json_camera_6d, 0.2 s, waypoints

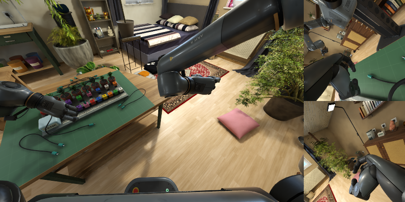R 233 -101 448, 41 -38 83, 90 34 -29, 5, tips 17 31 107, 25 62 109, 6 44 75, -13 40 66. L -380 74 503, 26 35 90, -92 -21 34, 10, tips 17 -28 108, 26 -64 108, 6 -44 75, -13 -40 66. Base. Head -1 47. Camera 526, 0 -68 -74
{"right": {"position": [0.233, -0.101, 0.448], "rotation": [0.166, -0.861, -0.480, 0.896, 0.335, -0.291], "gripper": 0.005, "thumb": [0.017, 0.031, 0.107], "index": [0.025, 0.062, 0.109], "middle": [0.006, 0.044, 0.075], "ring": [-0.013, 0.040, 0.066]}, "left": {"position": [-0.380, 0.074, 0.503], "rotation": [-0.304, 0.915, -0.264, -0.917, -0.206, 0.341], "gripper": 0.010, "thumb": [0.017, -0.028, 0.108], "index": [0.026, -0.064, 0.108], "middle": [0.006, -0.044, 0.075], "ring": [-0.013, -0.040, 0.066]}, "base": [0.000, 0.000, 0.000], "head": [-0.026, 0.828]}

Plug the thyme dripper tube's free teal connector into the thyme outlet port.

{"right": {"position": [0.233, -0.101, 0.449], "rotation": [0.166, -0.861, -0.480, 0.896, 0.336, -0.292], "gripper": 0.005, "thumb": [0.017, 0.031, 0.107], "index": [0.025, 0.062, 0.109], "middle": [0.006, 0.044, 0.075], "ring": [-0.013, 0.040, 0.066]}, "left": {"position": [-0.374, 0.076, 0.509], "rotation": [-0.425, 0.882, -0.204, -0.844, -0.305, 0.442], "gripper": 0.010, "thumb": [0.017, -0.028, 0.107], "index": [0.025, -0.064, 0.108], "middle": [0.006, -0.044, 0.075], "ring": [-0.013, -0.041, 0.066]}, "base": [0.000, 0.000, 0.000], "head": [-0.026, 0.828]}
